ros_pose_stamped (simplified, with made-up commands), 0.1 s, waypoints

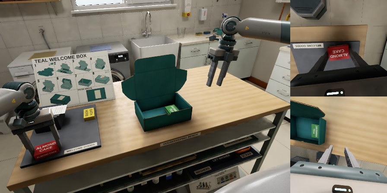R 643 -273 163, -1 15 -99, 7 -99 -15, 50. L 586 504 31, 0 0 -100, -18 98 0, 83. Base. Camera 17 220 539, 84 -20 -51, -26 -97 -5
right_pose: {position: {x: 0.6427, y: -0.2733, z: 0.1633}, orientation: {x: -0.997, y: -0.035, z: 0.002, w: 0.076}}
right_gripper: {position: 0.0500}
left_pose: {position: {x: 0.5862, y: 0.5039, z: 0.0308}, orientation: {x: -0.092, y: 0.996, z: 0.000, w: 0.000}}
left_gripper: {position: 0.0828}
base: {forward: 0.0000, left: 0.0000, turn_left: 0.000}

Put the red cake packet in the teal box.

right_pose: {position: {x: 0.6429, y: -0.2738, z: 0.1630}, orientation: {x: -0.996, y: -0.036, z: -0.004, w: 0.076}}
left_pose: {position: {x: 0.5876, y: 0.4966, z: 0.1081}, orientation: {x: -0.092, y: 0.996, z: 0.000, w: 0.000}}
left_gripper: {position: 0.0805}
base: {forward: -0.0002, left: -0.0001, turn_left: -0.001}
